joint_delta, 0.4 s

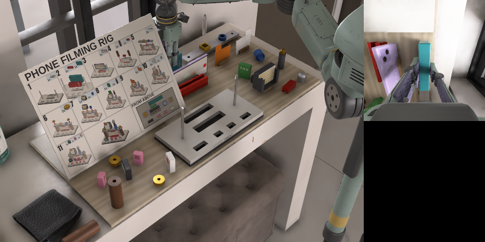R joints 29 106 -98 78 -73 86 136, 815 108 66, 0 0 -100, 100 3 0, 22. Torso joints 613. Base. Camera -235 953 1039, 56 -48 -68, -65 -76 0

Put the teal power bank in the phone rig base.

R500506505497505506498490 B500500500
